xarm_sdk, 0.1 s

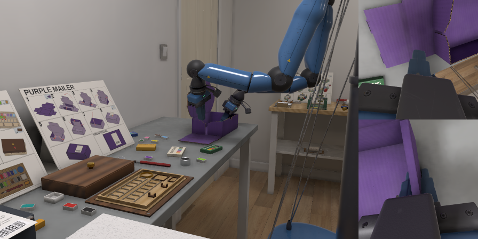R 510 -110 23, 49 -1 -87, -4 -100 -1, 14. L 507 215 109, 3 -39 -92, -35 -86 36, 0. Base. Camera 21 1516 361, 41 -89 -19, -91 -41 0
right.set_servo_cartesian([510.3, -109.6, 22.5, -179.4, -29.1, -2.6])
right.set_gripper_position(124)
left.set_servo_cartesian([506.8, 215.5, 108.7, 158.6, -9.6, -18.3])
left.set_gripper_position(0)
base.move(0.0, 0.0, 0.0)

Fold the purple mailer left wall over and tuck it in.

right.set_servo_cartesian([510.1, -112.5, 18.6, -174.9, -29.9, -4.8])
right.set_gripper_position(99)
left.set_servo_cartesian([515.2, 259.7, 98.8, 148.1, -5.4, -9.8])
left.set_gripper_position(13)
base.move(0.1, 0.2, 0.0)
